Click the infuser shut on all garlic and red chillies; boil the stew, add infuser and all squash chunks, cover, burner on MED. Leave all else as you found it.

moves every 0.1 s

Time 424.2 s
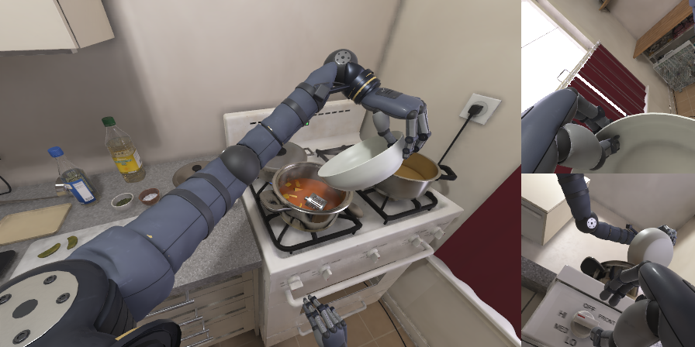C538 R537663302454499589502400500035t515522625i523572625m506572625r490540566l479539560e585631214 L577555334535590476446541573000t516458624i522447625m505446625r488454620l472449609e491564334 E532538

L520511481513500513500
L519512482514500513500t502466481i497525487m500512493r501504498
L518514482514500513500
L517516482513500513500
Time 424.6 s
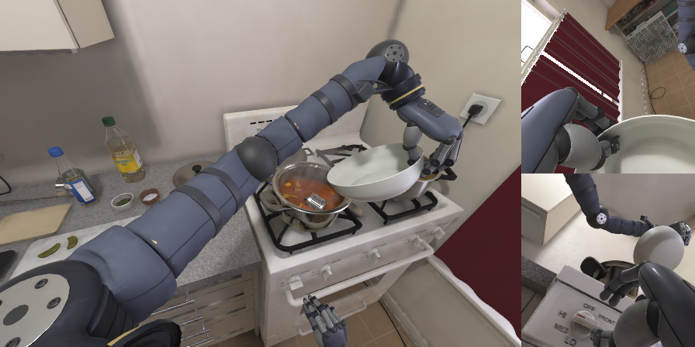C538 R537663302454499589502400500035t515522625i523572625m506572625r490540566l479539560e585631214 L585561327516599495440514579000t515458624i521447626m505447625r488455620l472449609e500557330 E532538

L515517484513500513500m500511494r501502499e520483488
L513519487513500514500e519484486
L511521489513500514500e517482486
L510523490513500513500e514481487
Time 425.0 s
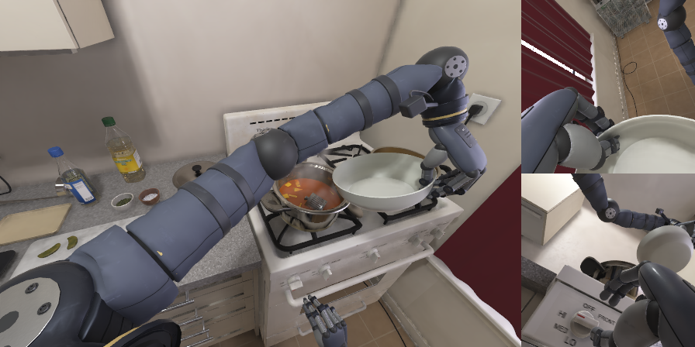C538 R537663302454499589502400500035t515522625i523572625m506572625r490540566l479539560e585631214 L590571322495599515441485579000t515458624i521446626m505447625r488455620l472449609e508550324 E532538

L508524491514500513500e515483485
L507524492513500513500e517485482
L504522493513500513500e517485481
L500518494513500512500e516486483
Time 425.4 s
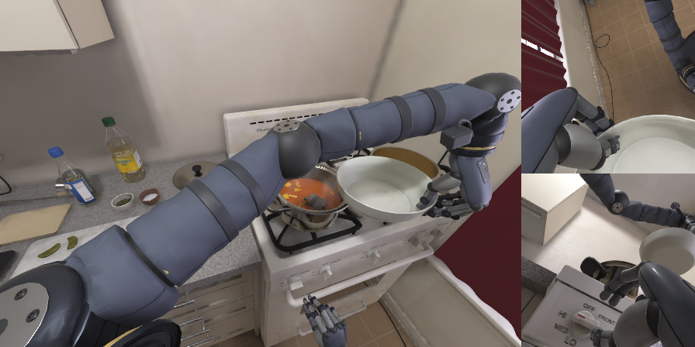C538 R537663302454499589502400500035t515522625i523572625m506572625r490540566l479539560e584631214 L591581319476591534446459573000t515458624i521446626m505447625r488455620l472449609e515542317 E532538

L498510497508500508500e509492489
hold
hold
hold
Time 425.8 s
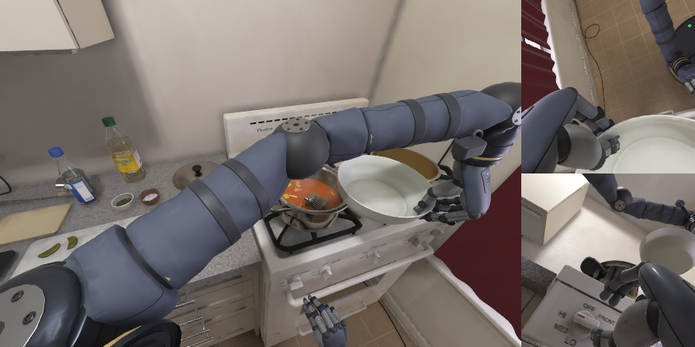C538 R537663302454499589502400500035t515522625i523572625m506572625r490540566l479539560e585631214 L591582319472588538448453572000t515458624i521446626m505447625r488455620l472449609e518541314 E532538

hold
hold
L500500499
L500501499i497526486r500501500
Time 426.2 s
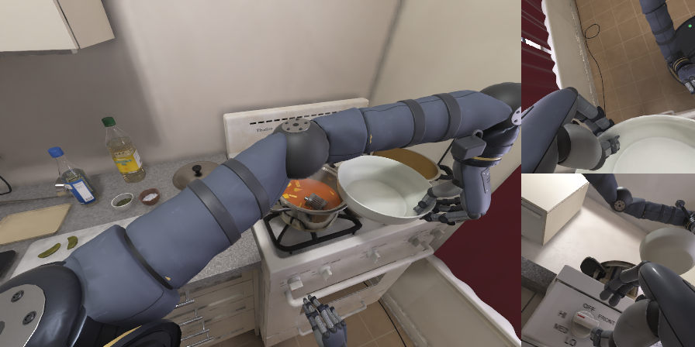C538 R537663302454499589502400500035t515522625i523572625m506572625r490540566l479539560e584631214 L591582319472588538448453572000t515458624i521446626m505447625r488455620l472449609e518541315 E532538

hold
hold
hold
L481502500
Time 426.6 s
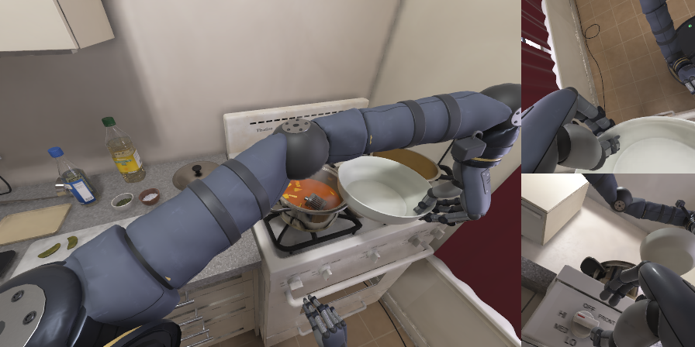C538 R537663302454499589502400500035t515522625i523572625m506572625r490540566l479539560e584631214 L590583319472588538448453572000t515458624i522447626m505447625r488455620l472449609e517541315 E532538

L461505501500499500500
L448504504500498499500e448504541
L445502504499497499500e446502535
L445501503e446503529
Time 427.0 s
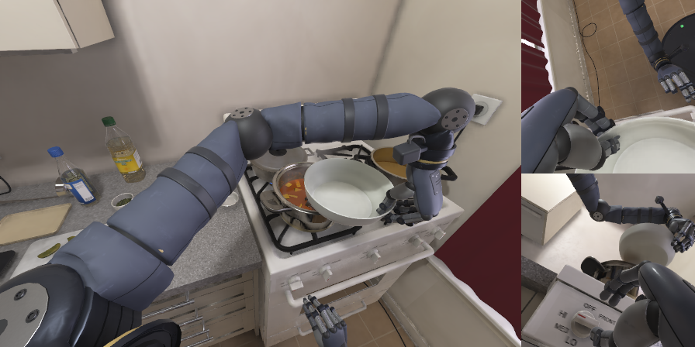C539 R537663302454499589502400500035t515522625i523572625m506572625r490540566l479539560e585631214 L569585320473589537446454570000t515458624i522447626m505447625r488455620l472449609e498542330 E532538

L447501501499498500500e449503523
L447500502499497500500e447504519
L446500503e448502514
L445500504498498500500
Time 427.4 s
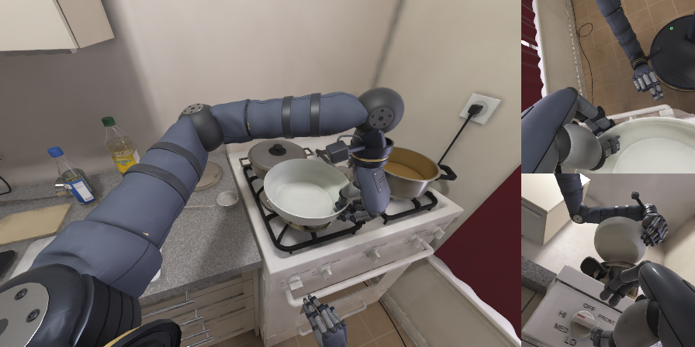C539 R537663302454499589502400500035t515522625i523572625m506572625r490540566l479539560e585631214 L542585322473590535443456569000t515458624i522447626m505447625r488455620l472449609e468544340 E532538

L445500503498498500500
L446500503499498500500
L447501503499498501500
L446501503499498501500e445504495
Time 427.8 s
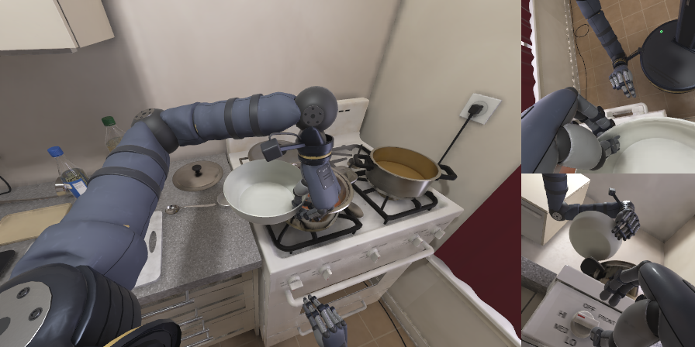C538 R537663302454499589502400500035t515522625i523572625m506572625r490540566l479539560e585631214 L521585323473590533441457568000t515458624i522447626m505447625r488455620l472449609e451547341 E532538

L446501503499497500500e443502490
L446500503
L446501503499498500500
L447501503499498500500
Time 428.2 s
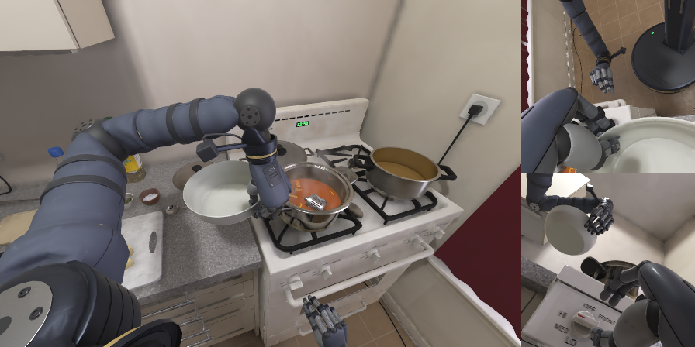C538 R537663302454499589502400500035t515522625i523572625m506572625r490540566l479539560e585631214 L498586324473591531438459567000t515458624i522447626m505447625r488455620l472449609e425549335 E532538

L448503503499498500500
L452512503499498500500
L459523502499498500500
L473533502
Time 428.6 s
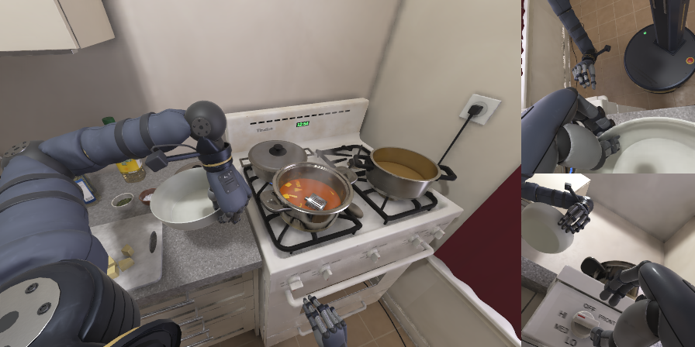C538 R537663302454499589502400500035t515522625i523572625m506572625r490540566l479539560e585631214 L478594326473592529436461566000t515458624i522447626m505447625r488455620l472449609e404554321 E532538

L486539501
L495542500
L499543500
L500544500
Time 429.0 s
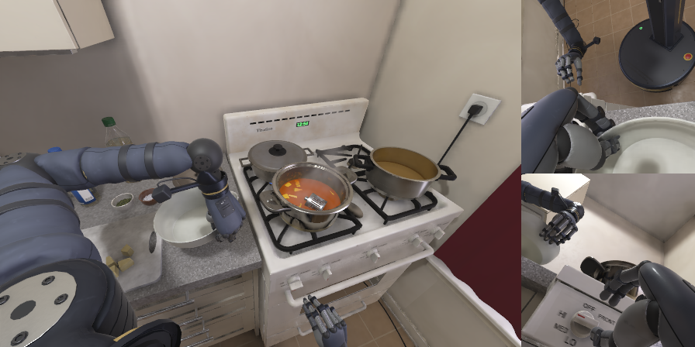C538 R537663302454499589502400500035t515522625i523572625m506572625r490540566l479539560e584631214 L476613326472592528436460566000t515459624i522447626m505447625r488455620l472449609e399557317 E532538

L500543500
L500536500
L500528500
L500521500t502467482m500510495r501503498
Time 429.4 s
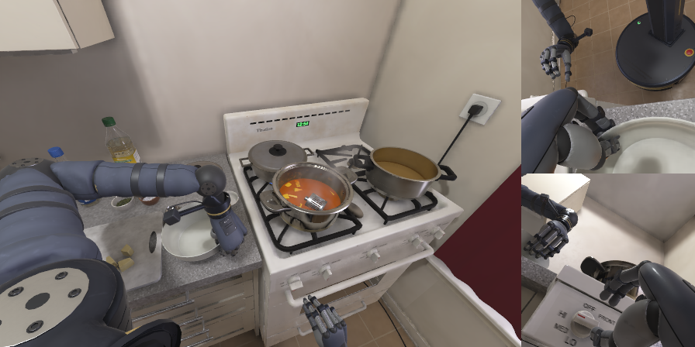C538 R537663302454499589502400500035t515522625i523572625m506572625r490540566l479539560e585631214 L476628326472592528436460566000t515459624i522447626m505447625r488455620l472449609e400561317 E532538

L500515499
L501508499
hold
L500500500
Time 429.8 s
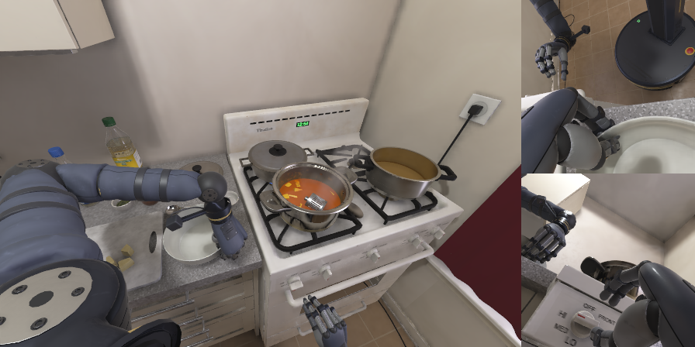C538 R537663302454499589502400500035t515522625i523572625m506572625r490540566l479539560e585631214 L476631326472592529436460566000t516459624i522447626m505447625r489455620l472449609e400562318 E532538

hold
hold
hold
hold
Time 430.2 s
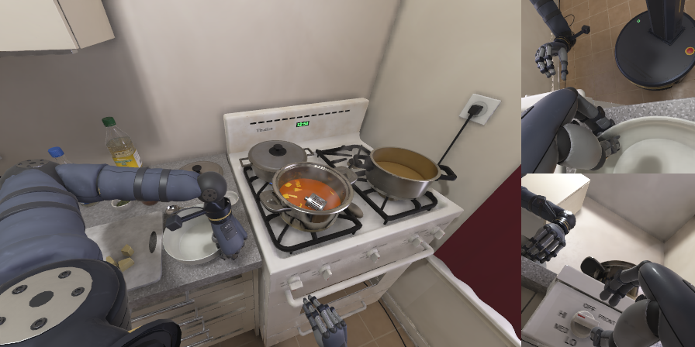C538 R537663302454499589502400500035t515522625i523572625m506572625r490540566l479539560e585631214 L476631326473592529436460566000t516459624i522447626m505447625r489455620l472449609e400562318 E532538

hold
L500499501
hold
L500500500
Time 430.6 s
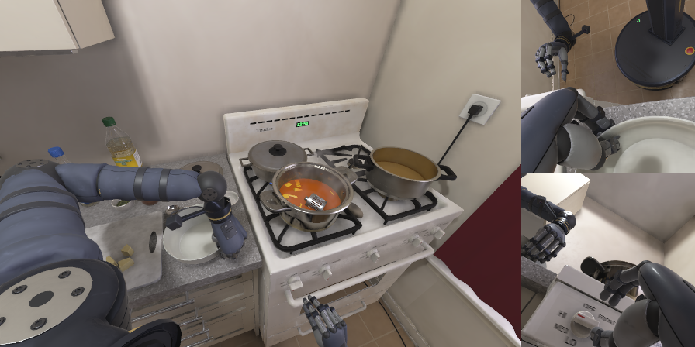C538 R537663302454499589502400500035t515522625i523572625m506572625r490540566l479539560e585631214 L476631326473592529436460566000t516459624i522447626m505447625r489455620l472449609e400562318 E532538

hold
Lt500480491i498515493m500506497r500501499
Lt500498500i500501500m500501500r500501500
Lt500501500i500499500m500499500r500499500l500498500
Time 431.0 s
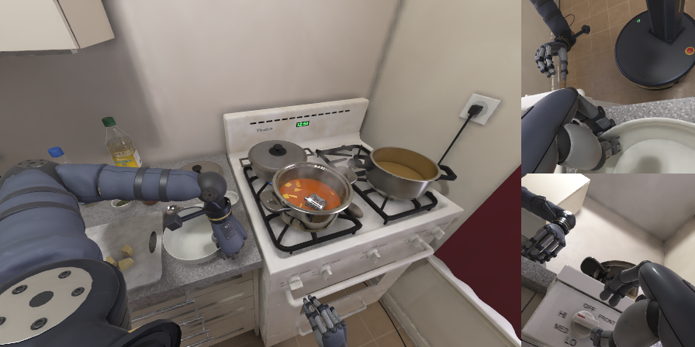C538 R537663302454499589502400500035t515522625i523572625m506572625r490540566l479539560e585631214 L476631326472592529436460566000t516461624i522446626m505446625r488455620l472449609e400562318 E532538

Lt500502500i500497500m500497500r500497500l500497500
Lt500502499i500496499m500496499r500495500l500496500
Lt499506500i500492500m500493500r500492500l500490500
Lt499514500i499485499m500486500r500482502l500481500
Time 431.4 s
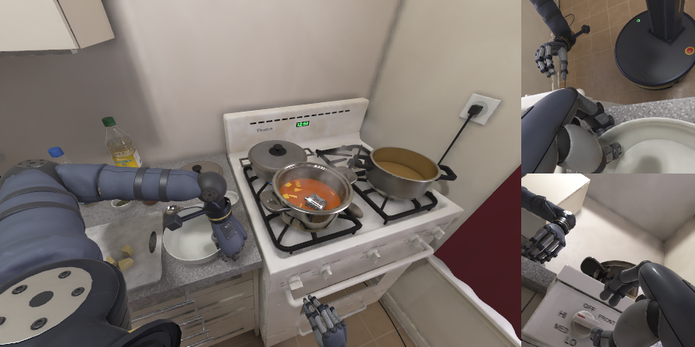C538 R537663302454499589502400500035t515522625i523572625m506572625r490540566l479539560e585631214 L476631326472592529436460566016t515468624i522437625m505437625r488444621l472437610e400562318 E532538

Li499488500r500485501
Lm499493500
Lr499492500
Lt500502500
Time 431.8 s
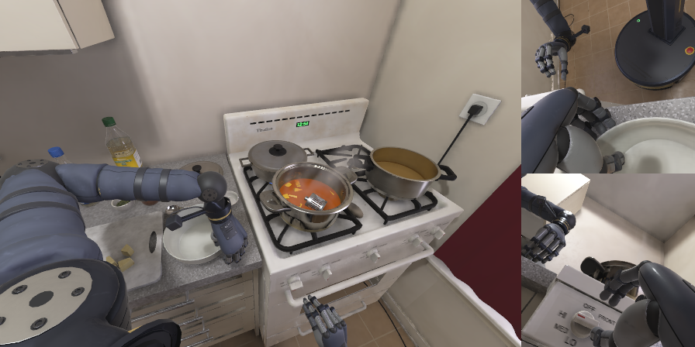C538 R537663302454499589502400500035t515522625i523572625m506572625r490540566l479539560e585631214 L476631326472592529436460566031t515476624i521430625m504430625r488432621l472428609e400562318 E532538

hold
L501494499
L502483497e500493501
L503474496
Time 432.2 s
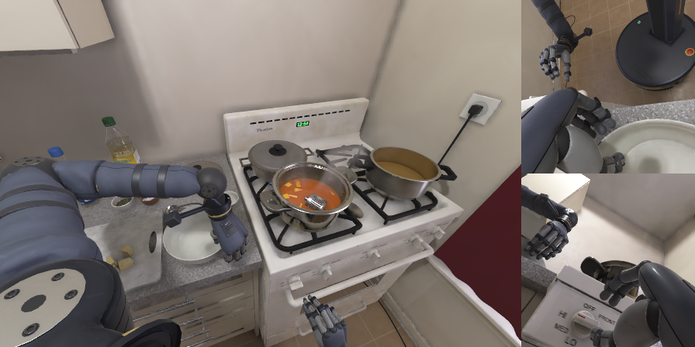C538 R537663302454499589502400500035t515522625i523572625m506572625r490540566l479539560e585631214 L476626325473592529436460566032t515477624i521430625m504430625r487429621l472428609e400560318 E532538

L504471495
L502471499500496500500t500508500i500492500m500492500r500492500l500492500
L498470507500489498500t500514500i500486500m500486500r500487500l501488500
L493474516500484496500r500488500
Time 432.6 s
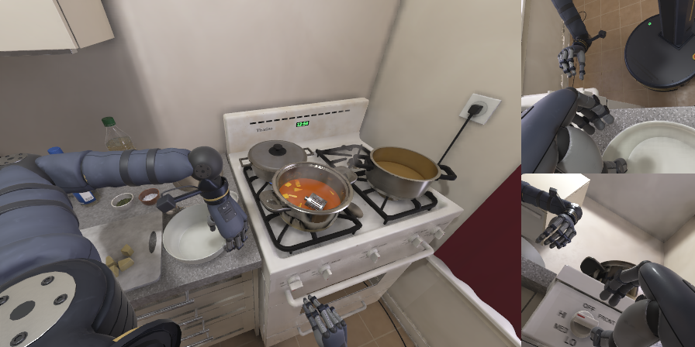C538 R537663302454499589502400500035t515522625i523572625m506572625r490540566l479539560e584631214 L476613327472592526428462558052t515486624i521419625m504420625r487419622l472418610e398557316 E532538

L490483522501482496500m500493500l501495500
L488492526501481496500l500496500
L487497530501482496500
L486499532501482496500
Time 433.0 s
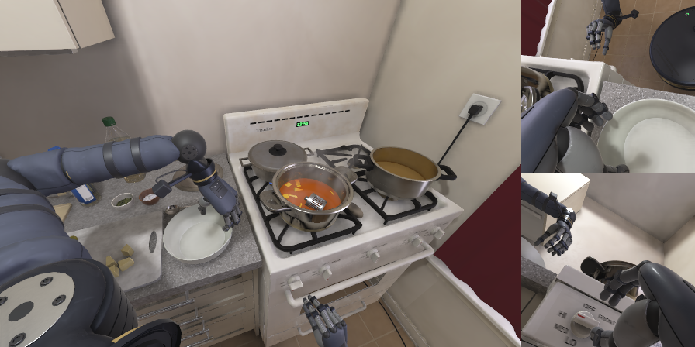C538 R537663302454499589502400500035t515522625i523572625m506572625r490540566l479539560e585631214 L471610339471594519413466535060t515491624i521416625m504416625r487415622l473413609e393556311 E532538

L485499533502482496500
L485500533502482496500
L485500532502482496500
L485500532501482496500
